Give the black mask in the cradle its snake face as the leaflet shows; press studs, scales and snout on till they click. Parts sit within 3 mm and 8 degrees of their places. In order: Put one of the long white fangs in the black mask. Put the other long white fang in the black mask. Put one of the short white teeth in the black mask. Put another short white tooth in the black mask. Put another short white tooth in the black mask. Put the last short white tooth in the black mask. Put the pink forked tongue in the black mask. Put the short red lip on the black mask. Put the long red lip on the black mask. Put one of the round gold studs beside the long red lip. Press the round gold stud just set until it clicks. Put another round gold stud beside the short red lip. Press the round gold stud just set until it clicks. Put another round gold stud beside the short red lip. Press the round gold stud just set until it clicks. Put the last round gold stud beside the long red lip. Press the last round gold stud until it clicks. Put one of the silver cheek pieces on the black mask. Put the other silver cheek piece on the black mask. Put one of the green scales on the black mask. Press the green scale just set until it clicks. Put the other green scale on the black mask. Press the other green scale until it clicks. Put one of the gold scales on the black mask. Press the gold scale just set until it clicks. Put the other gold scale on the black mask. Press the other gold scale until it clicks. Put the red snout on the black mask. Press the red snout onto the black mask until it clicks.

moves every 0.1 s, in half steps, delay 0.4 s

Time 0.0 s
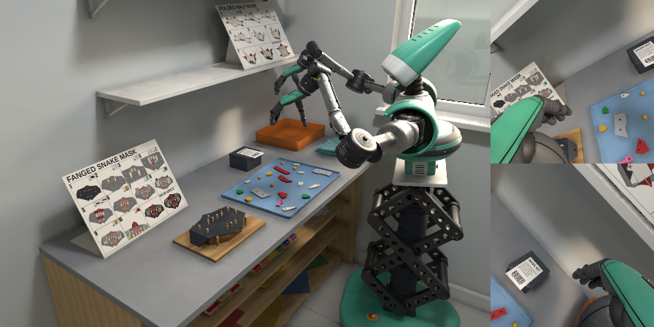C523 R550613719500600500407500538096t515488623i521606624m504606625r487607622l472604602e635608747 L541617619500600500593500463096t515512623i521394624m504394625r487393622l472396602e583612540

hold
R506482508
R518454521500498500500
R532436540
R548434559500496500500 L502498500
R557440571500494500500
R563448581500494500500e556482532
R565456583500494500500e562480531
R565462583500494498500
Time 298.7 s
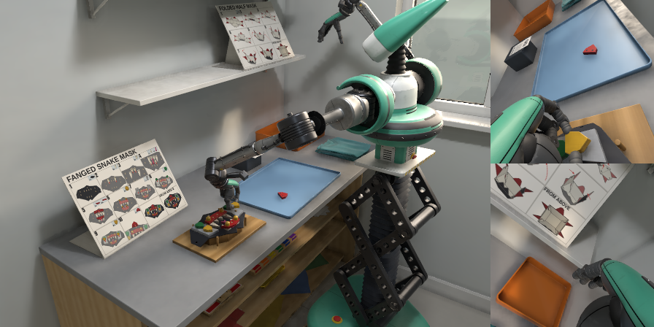C523 R604562766500600500421500562096t515488623i521606624m504606625r487607622l472604602e676575732 L488687583507600496469498405012t518472607i518435608m506455563r490457556l478458551e539595534

L500504500502500499500
L500508500505500497500
L500512500504500499500
L500514500
L500514500
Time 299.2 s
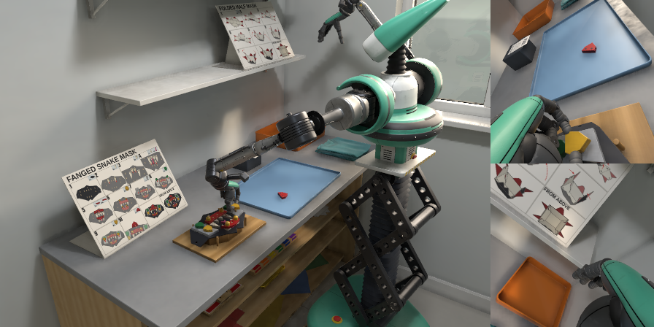C523 R604562766500600500421500562096t515488623i521606624m504606625r487607622l472604602e676575732 L488688583506600496469498405012t518472607i518435608m506455563r490457556l478458551e538595534

L500512500
hold
hold
Lt500492497i501508497
Lt500497499i500503499
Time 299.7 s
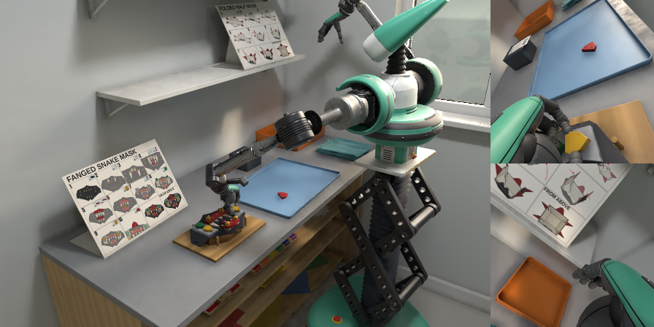C523 R604562766500600500421500562096t515488623i521606624m504606625r487607622l472604602e676575732 L488691583507600499469501405012t518472607i518435608m506455563r490457556l478458551e537596536

L500500500t500501500i500499500
Lt500502500
L500500500t500503500i500498500
Lt500503500i500498500
L500490500t500503500i500497500
L500480500i500497500m500501502r500501501l500501501
L500476500t499500500i499498500m500501505r500501502
L502478500m500500506r500502506l500501504
L500486498m500500506r500501504l501503505
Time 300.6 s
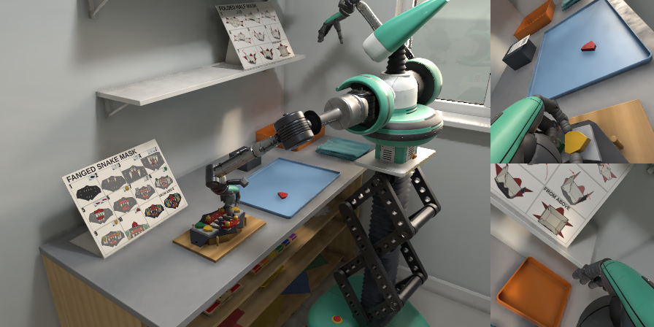C523 R604562766500600500421500562096t515488623i521606624m504606625r487607622l472604602e676575732 L488691583507600498469501405016t518475606i518433608m506455563r490457556l478458551e536596536

Lm500500506r500502507l501501506
L500500500m500501505r500501505
Lr500501504l500499503
Lr500500502l500500502
hold
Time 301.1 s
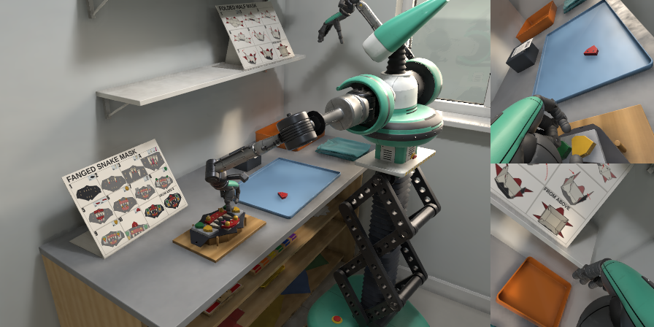C523 R604562766500600500421500562096t515488623i521606624m504606625r487607622l472604602e676575732 L488687583507600498469501405018t517476607i517430608m506455569r490459560l478460554e538595534

Lt501495500i501505500
L502500500
L502502500t500496500i500505500
Lt500498500i501505500
L502502500i501505500
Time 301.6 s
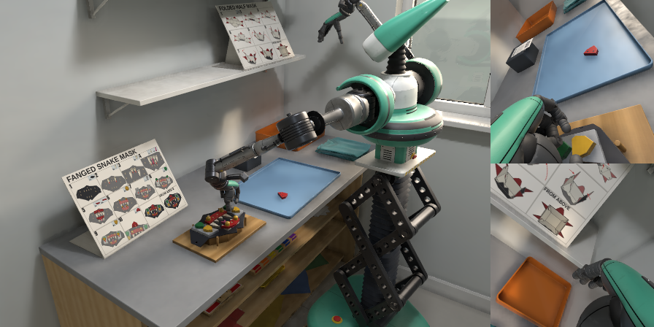C523 R604562766500600500421500562096t515488623i521606624m504606625r487607622l472604602e676575732 L488687583507600498469501405018t517476607i517430608m506456574r490460566l478461559e538595534

L502502500t500498500i501506500
L502504499t500497500i500505500
Lt500496500i500505500
L502502500t500496500i500506500
Lt500496500i501506500
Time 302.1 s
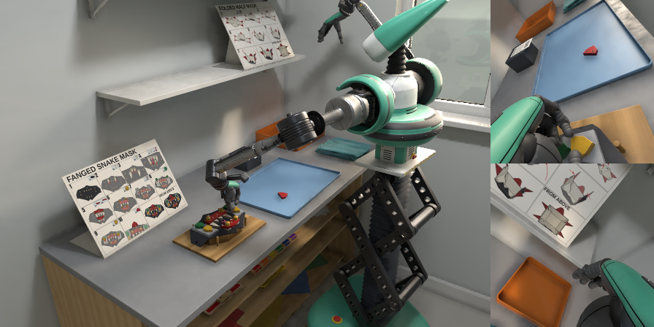C523 R604562766500600500421500562096t515488623i521606624m504606625r487607622l472604602e676575732 L489687583507600498469501405008t518471607i518438608m506456574r490460566l478461559e538595534

L500504500i501505499
L500506500t500497499
L500508500t500497499
L500512500t500497500
L500516498t500497500
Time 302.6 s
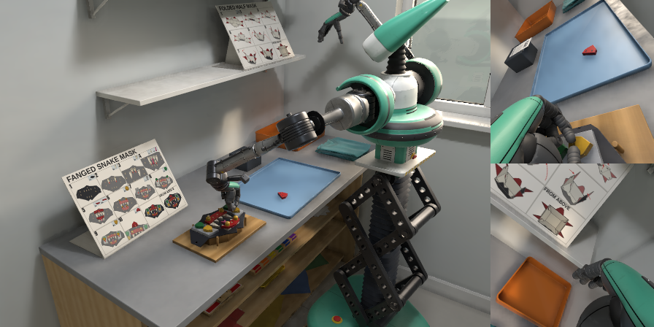C523 R604562766500600500421500562096t515488623i521606624m504606625r487607622l472604602e676575732 L489688583507600498469501405000t518465607i519447609m506456574r490460566l478461559e538595534

L500522498t500497501
L500524498t500497501
hold
hold
L500494498t500503502i499492502
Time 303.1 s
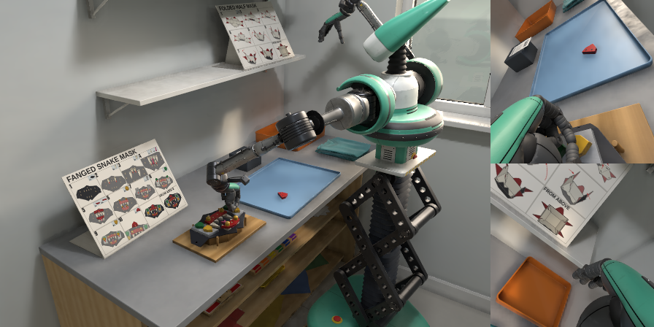C523 R604562766500600500421500562096t515488623i521606624m504606625r487607622l472604602e676575732 L489689584507600499469501405000t518462605i520449606m506456574r490460566l478461559e537596535

L504466501t500510502i497485502
L515442516500494500500t499515501i497481500
L533434533500488500500t499517500i498483500
L553454554500480502500t498513501i498486499
L566480569500476502500t498509501i499492500
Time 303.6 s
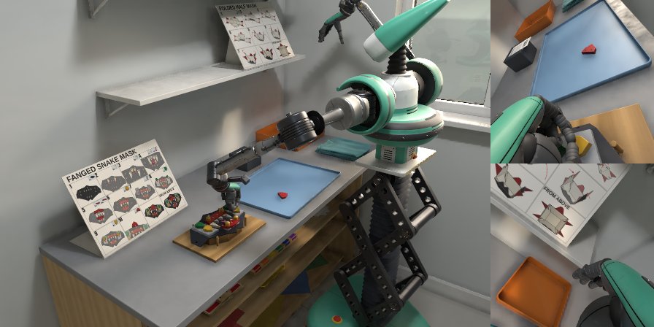C523 R604562766500600500421500562096t515488623i521606624m504606625r487607622l472604602e676575732 L489688583507600498469501405000t518462606i519445608m506456574r490460566l478461559e538596535

L570496576500474502500t498505500
L570500578500472502500
L570500578500470502500t501501499
L570502576501472502500
L569512574501472504500t501500500
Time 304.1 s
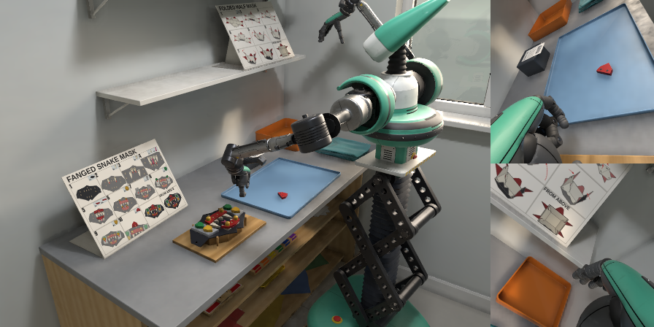C523 R604562766500600500421500562096t515488623i521606624m504606625r487607622l472604602e676575732 L501677596506600499484499401029t515483608i516422607m506456574r490460566l478461559e547594525

L567526571499474504500
L560538568501476502500
L552550560501478502500
L545558552501480502500
L542560547500482502500
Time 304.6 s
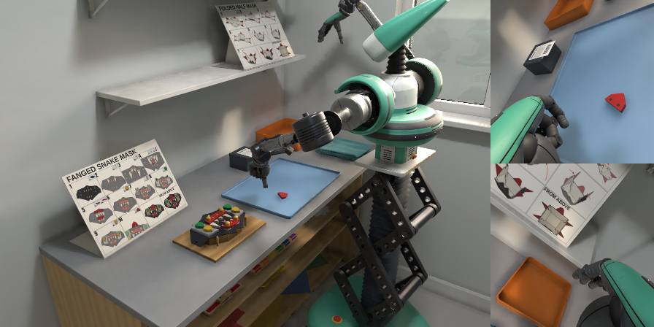C523 R604562766500600500421500562096t515488623i521606624m504606625r487607622l472604602e676575732 L519680617502600499510499400030t516484607i516422608m506456574r490460566l478461559e548592524

L536556539500484502500
L528544531501486502500e470526550
L516526520e482516533
Le492504515
L500502500
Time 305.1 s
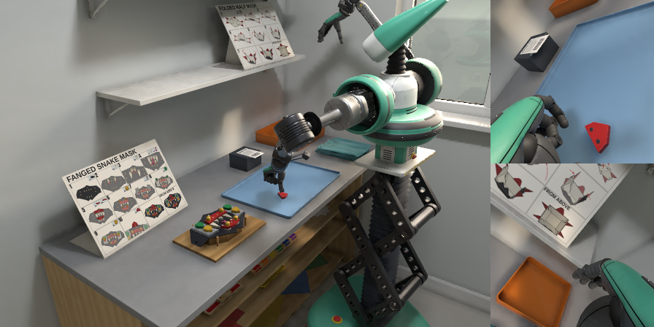C523 R604562766500600500421500562096t515488623i521606624m504606625r487607622l472604602e676575732 L533694632501600499527499404030t516484607i516422608m506456574r490460566l478461559e537598536

hold
hold
L500506500500498500500
L500516502
L500522502
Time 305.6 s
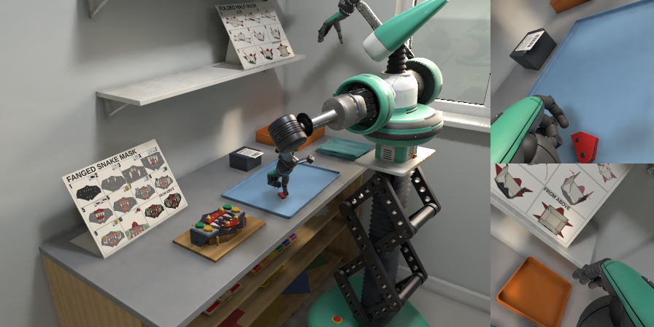C523 R604562766500600500421500562096t515488623i521606624m504606625r487607622l472604602e676575732 L536698635500600500532500405030t516484607i516422608m506456574r490460566l478461559e532601543

L500526500
L500524500
L500518500
L500510500
hold
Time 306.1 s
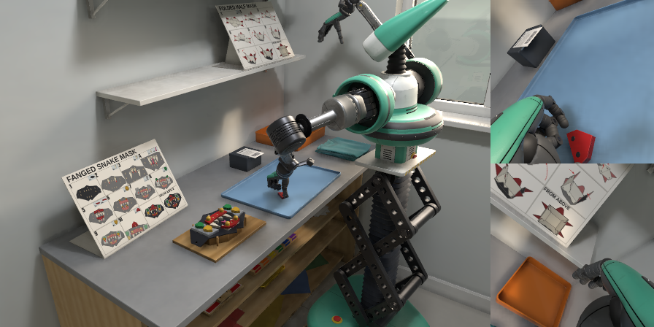C523 R604562766500600500421500562096t515488623i521606624m504606625r487607622l472604602e676575732 L536702636500600500532500405030t516484607i516422608m506456574r490460566l478461559e532603545

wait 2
Lt501496500i500504500
L502502499t501495500i500505500
Li501505500
L500500500t501500500i500501500
Lt501492498i501508497m500500499r500500499l501500499
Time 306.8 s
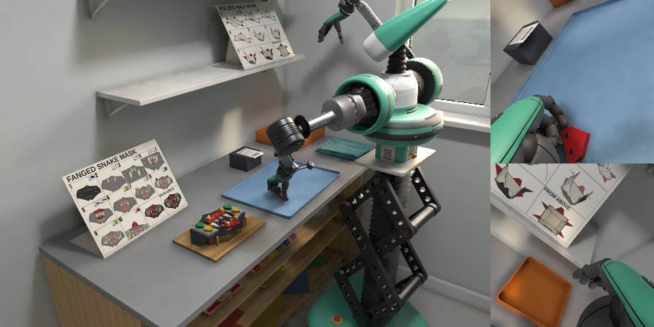C523 R604562766500600500421500562096t515488623i521606624m504606625r487607622l472604602e676575732 L536705636500600500532500405030t515484607i516422608m506456574r490460566l478461559e531604547

Lt501484495i502515494m500500497r500500497l501500497
L500492498t502478493i504520491
L502482499t501479493m500500497r500500497
L502470500t501478492i504521491m500500497r500500497l501500498
L500464500m500500497l501500498
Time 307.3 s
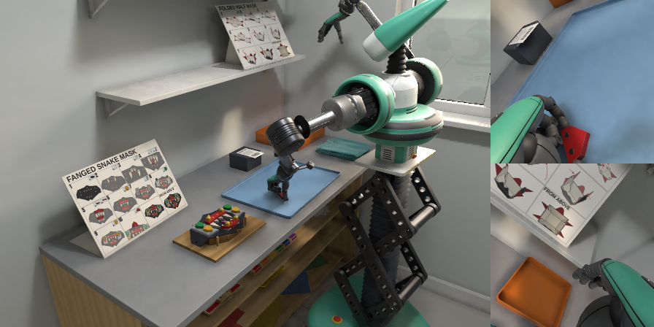C523 R604562766500600500421500562096t515488623i521606624m504606625r487607622l472604602e676575732 L536705636500600500532500405025t516481607i516425607m506456574r490460566l478461559e531604547

L500474500m500500497r500500497l500500498
Lm500500497r500500497l500500498
hold
Lm500500497r500499497l500499498
L499498498500498500500
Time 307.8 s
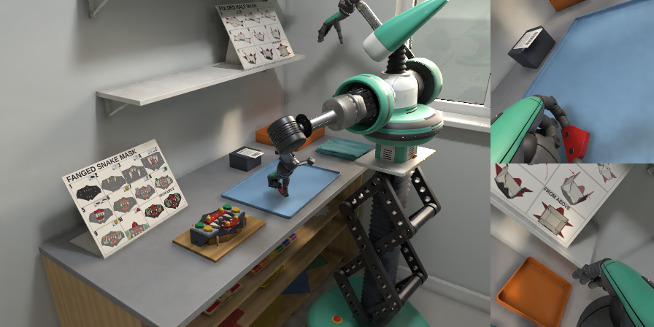C523 R604562766500600500421500562096t515488623i521606624m504606625r487607622l472604602e676575732 L536700636500600500532500405024t517480607i518425608m506456569r490460561l479461555e532602544

L488488489500490500500
L478476480500480500500m500499498r499499499l500499499
L469466474500470500500
L463462466500464500500
L459460464500462500500r500498499l500499499
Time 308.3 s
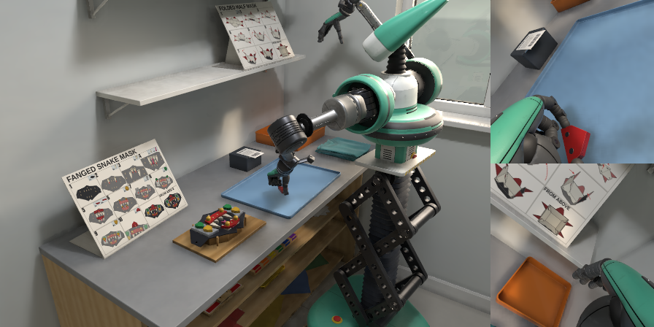C523 R604562766500600500421500562096t515488623i521606624m504606625r487607622l472604602e676575732 L536698635500600500534500406024t516480607i518425608m506456564r491459557l479460552e532601543

L459460466500462500500
L459462466500462500500
L459464466500464500500
L459470464498462500500
L459474464498462500500
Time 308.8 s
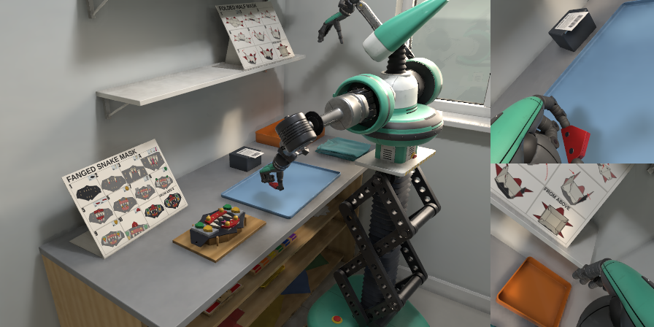C523 R604562766500600500421500562096t515488623i521606624m504606625r487607622l472604602e676575732 L526689627500600501560500420025t516480607i518425608m506455563r490458556l478458551e538597535

L459478466500462500500
L459482466500462502500
L459488466500462502500
L457490463500462500500
L457494463500462500500
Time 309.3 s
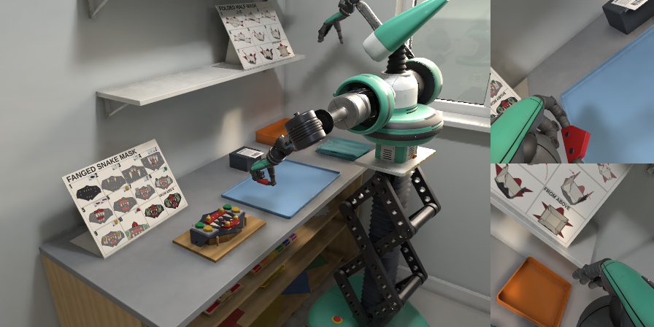C523 R604562766500600500421500562096t515488623i521606624m504606625r487607622l472604602e676575732 L515680618500600500584500446025t516480607i518425608m506455563r490457556l478458551e543593528

L459496464498462500500
L459498466498464500500
L459500466500464500500
L459500466500462500500
L459500464500462500500
